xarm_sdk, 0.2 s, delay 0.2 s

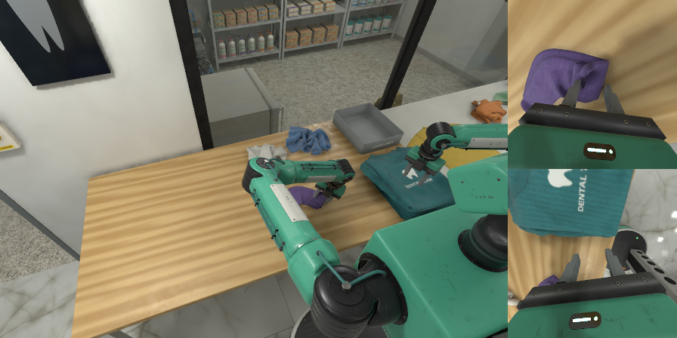R 420 -320 200, -1 0 -100, -94 -35 1, 49. L 547 -28 33, 16 17 -97, -68 -69 -23, 45. Base. Camera -24 441 990, 64 -19 -74, -30 -95 -2
right.set_servo_cartesian([419.8, -320.5, 200.0, 179.6, 0.4, -69.5])
right.set_gripper_position(381)
left.set_servo_cartesian([546.8, -27.7, 32.9, -166.5, 0.0, -44.7])
left.set_gripper_position(351)
base.move(0.0, 0.0, 0.0)

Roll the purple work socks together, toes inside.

right.set_servo_cartesian([419.6, -320.9, 199.8, 179.6, 0.3, -69.5])
left.set_servo_cartesian([546.4, -27.8, 23.7, -166.4, 0.0, -44.7])
base.move(0.0, -0.1, 0.0)
